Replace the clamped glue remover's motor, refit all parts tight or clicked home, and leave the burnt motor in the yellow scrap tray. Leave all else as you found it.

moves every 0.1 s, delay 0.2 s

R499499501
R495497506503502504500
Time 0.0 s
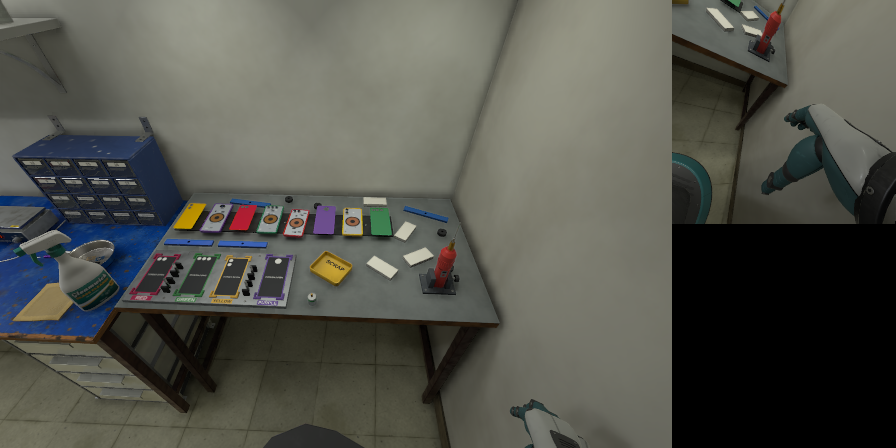C543 R574649276500600500544500590096t515488623i521606624m504606625r487607622l472604602e585619179 E526542

R488493513507505509500
R481487521512508517500
R476481528516511524500
R475477529517513529500
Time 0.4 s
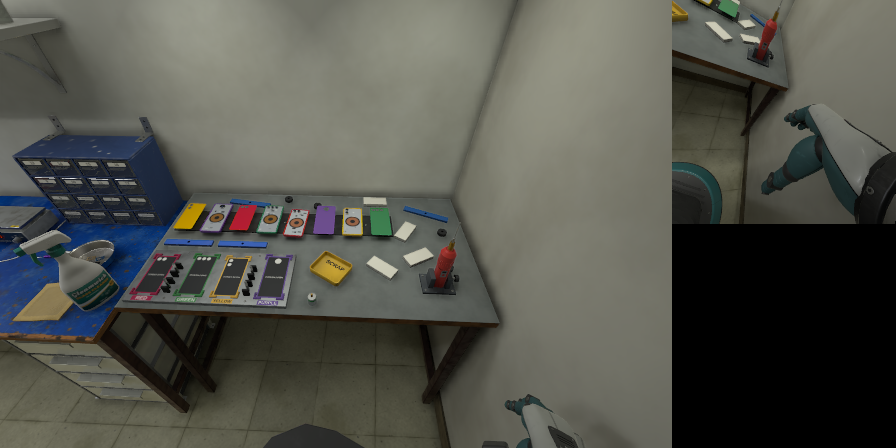C543 R570647279491599507548498588096t515488623i521606624m504606625r487607622l472604602e584620180 E526542

R476474528518514532500
R479472526517514532500
R482469525516513533500
R486466523514512533500
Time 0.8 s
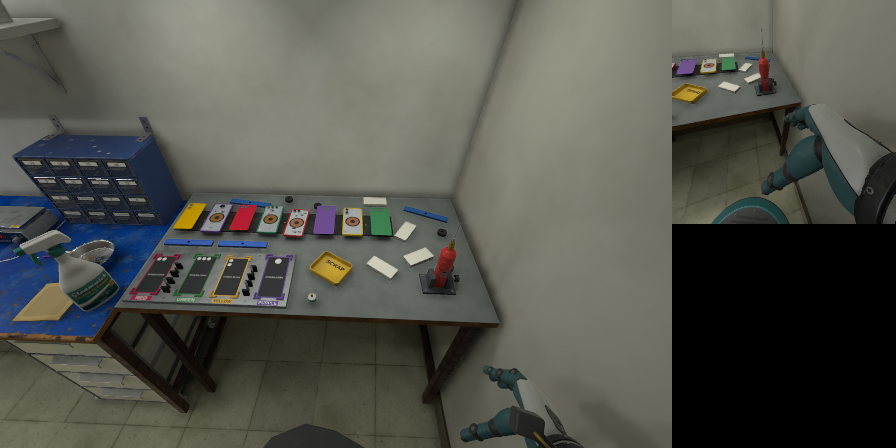C543 R559637292455582535564502577096t515488623i521606624m504606625r487607622l472604602e582623182 E526542

R489465521513512534500
R492464518513511535500
R496463516513510535500
R499467513510509531500
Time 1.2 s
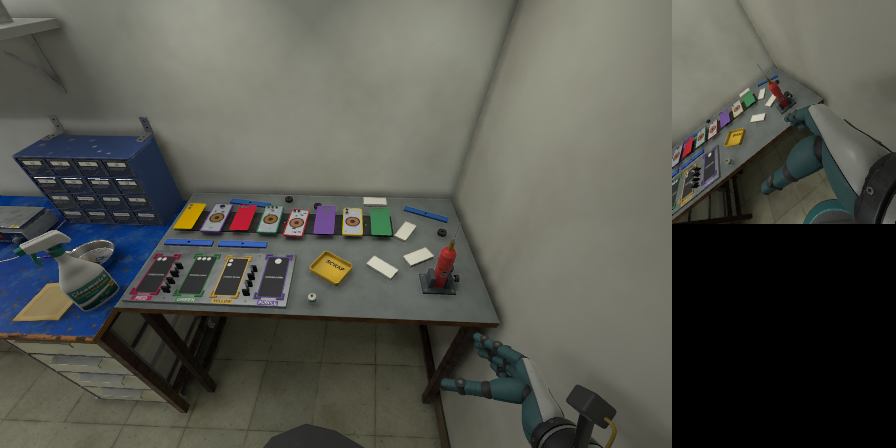C543 R553622301432545558571521567096t515488623i521606624m504606625r487607622l472604602e580625184 E526542

R500475509507507525500
R500484506505504515500
R500493503502502506500
hold
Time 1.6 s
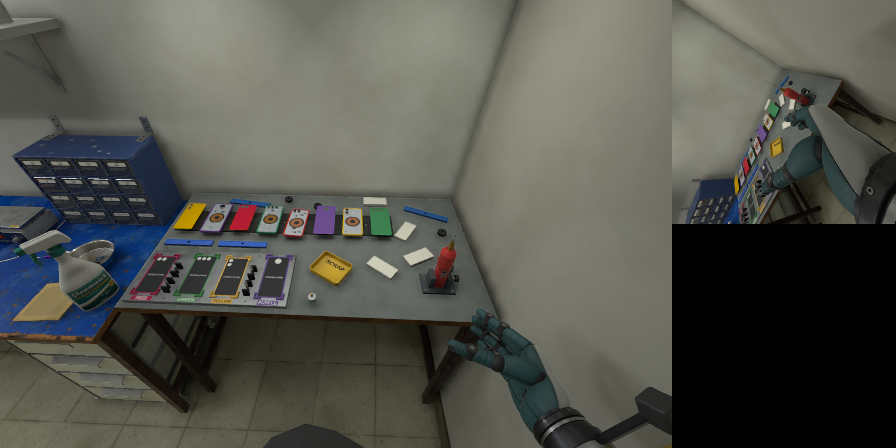C543 R552609306429510569567540563096t515488623i521606624m504606625r487607622l472604602e578626185 E526542

R499499501500500500500
hold
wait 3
R498499502
hold
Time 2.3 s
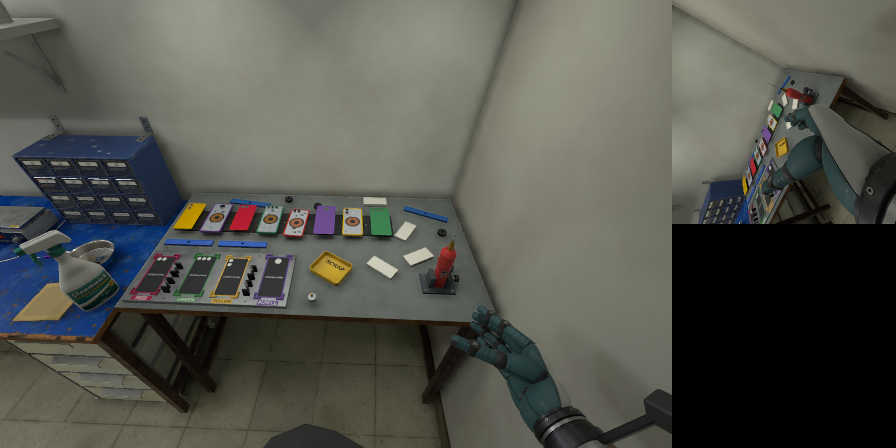C543 R552607306429504571565542563096t515488623i521606624m504606625r487607622l472604602e578626185 E526542

R498499502
hold
hold
B500500501
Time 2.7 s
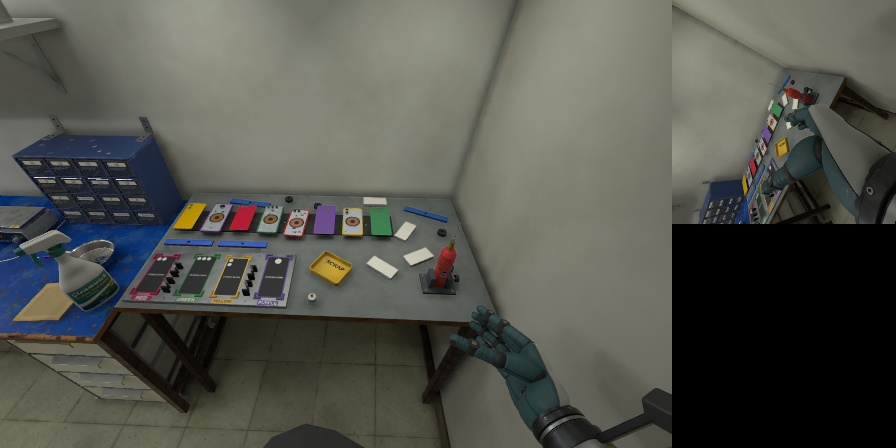C543 R552607307429504571565542563096t515488623i521606624m504606625r487607622l472604602e577627185 E526542

B499501508
B498502520
B497503533
B495504545
B494505556
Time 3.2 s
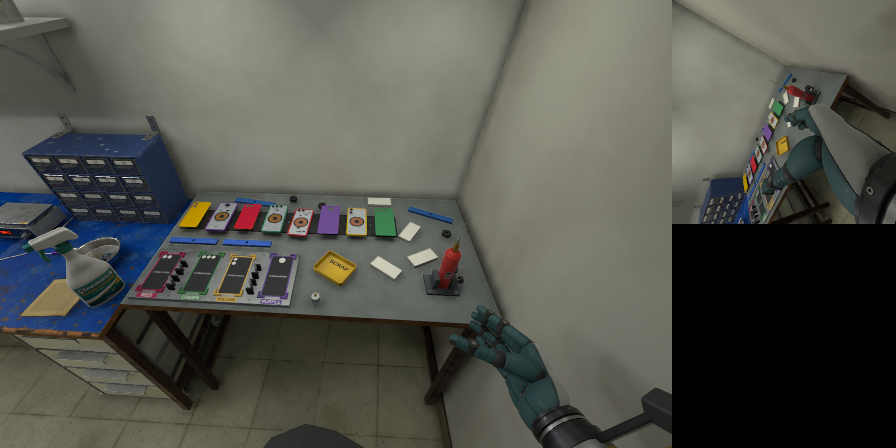C543 R552607307429504571565542563096t515488623i521606624m504606625r487607622l472604602e577627185 E526542

B493506565
B492506570
B492507574
B492507575
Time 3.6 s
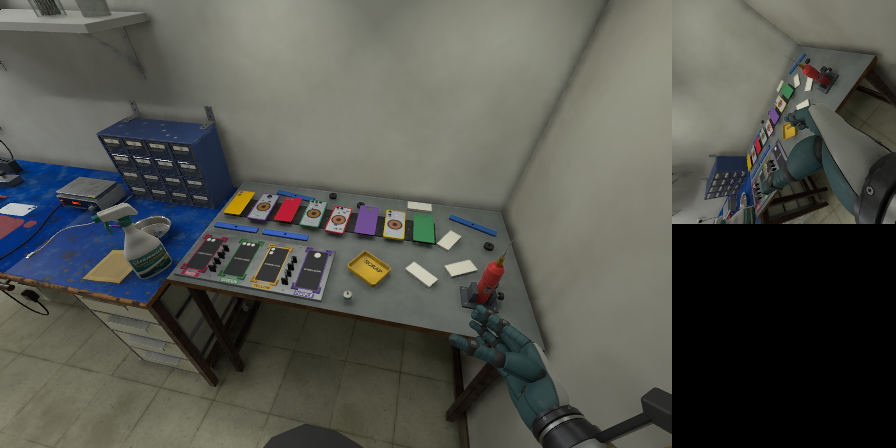C543 R552607307429504571565542563096t515488623i521606624m504606625r487607622l472604602e578627187 E526542

B492506573
B492506570
B493506563
R499499501 B494505555
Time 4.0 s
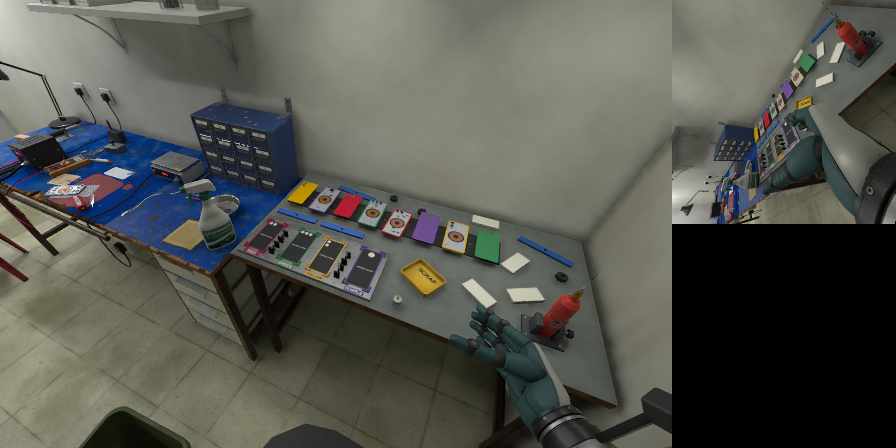C543 R552607307429504571565542563096t515488623i521606624m504606625r487607622l472604602e577627185 E526542

B496504544
B497503533
B498501520
hold
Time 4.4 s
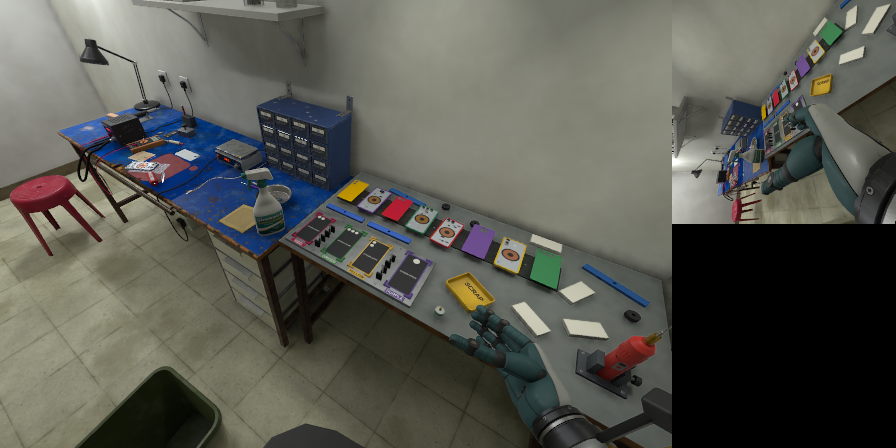C543 R552607307429504571565542563096t515488623i521606624m504606625r487607622l472604602e578627187 E526542

hold
hold
hold
hold
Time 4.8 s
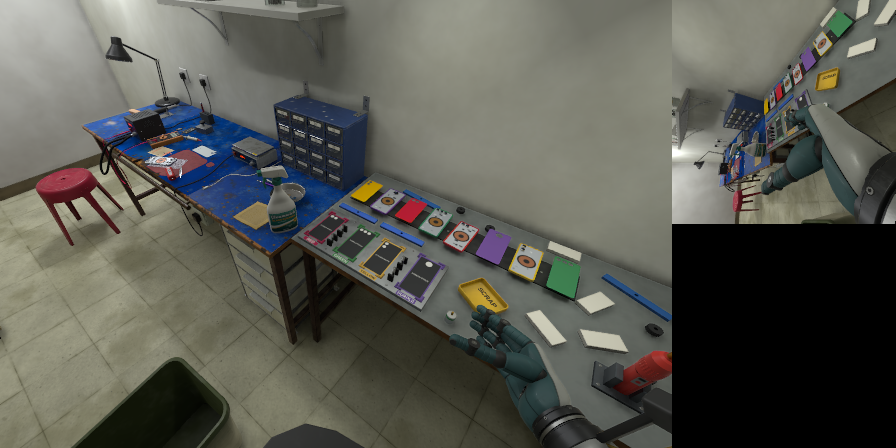C543 R552607307429504571565542563096t515488623i521606624m504606625r487607622l472604602e577627185 E526542

R499500501
R499506501e504504498
R499515501e504513499
R499522502e505520499
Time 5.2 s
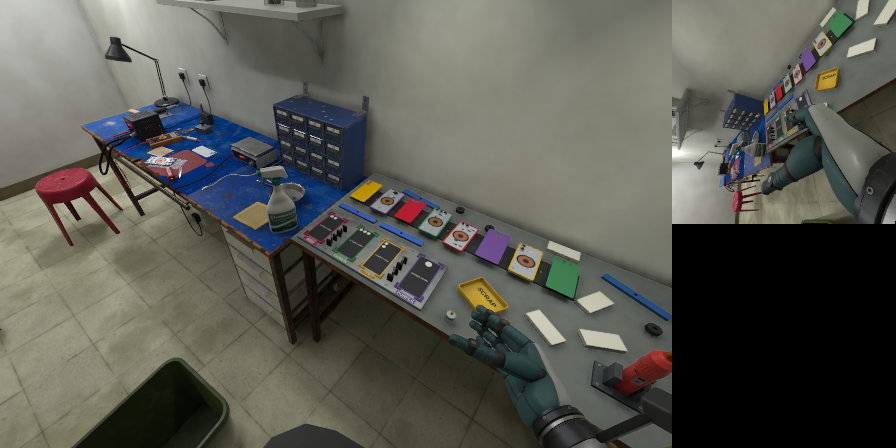C543 R552607307429504571565542563096t515488623i521606624m504606625r487607622l472604602e577627185 E526542

R500521502e507521500
R499516502e509516500
R499508501e508509500
hold
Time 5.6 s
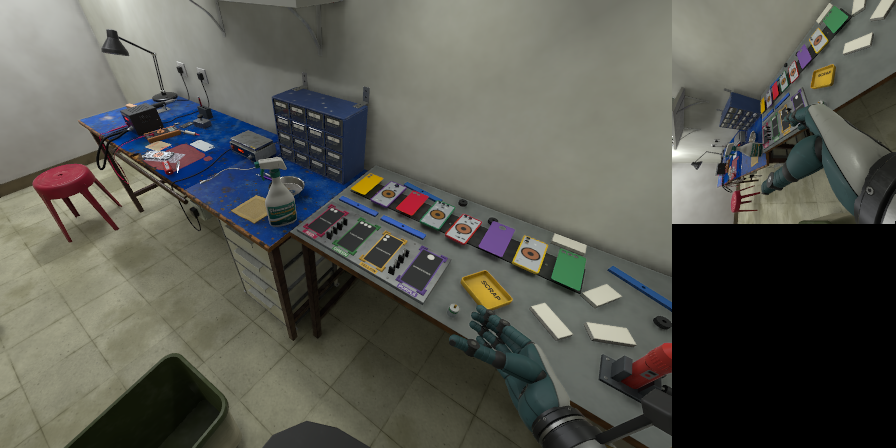C543 R552608306429504571565543563096t515488623i521606624m504606625r487607622l472604602e577626184 E526542

hold
hold
hold
R499500501
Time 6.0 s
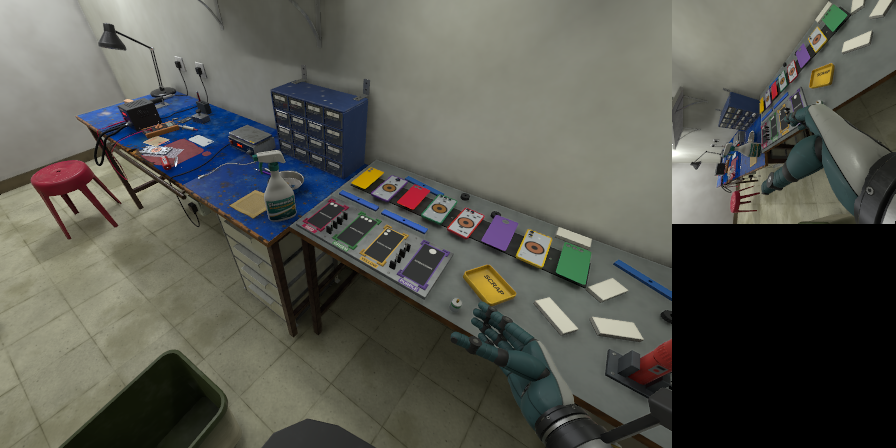C543 R551606305429504571565542563096t515488623i521606624m504606625r487607622l472604602e578626184 E526542

E490500
E465500
E431500
E401500
